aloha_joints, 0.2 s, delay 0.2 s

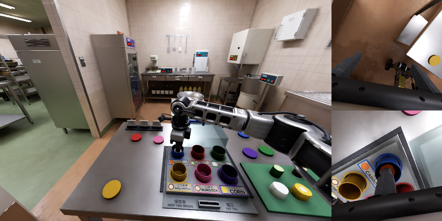R joints 84 24 -85 84 -95 93 -8, 489 -85 58, 0 0 -100, 93 -37 0, 0. L joints 104 94 -73 118 -81 112 41, 307 428 219, 14 4 -99, 26 -96 -1, 110. Torso joints 377. Base. Camera 131 -6 430, 89 -6 -45, -7 -100 0
[1.823, 1.638, -1.273, 2.065, -1.416, 1.955, 0.708, 1.00, 1.474, 0.418, -1.477, 1.475, -1.663, 1.615, -0.143, 0.00, 0.377, 0.000, 0.000, 0.000]

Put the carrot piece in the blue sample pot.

[1.823, 1.638, -1.272, 2.064, -1.416, 1.956, 0.708, 1.00, 1.483, 0.419, -1.473, 1.476, -1.657, 1.622, -0.142, 0.00, 0.377, 0.000, 0.000, 0.000]
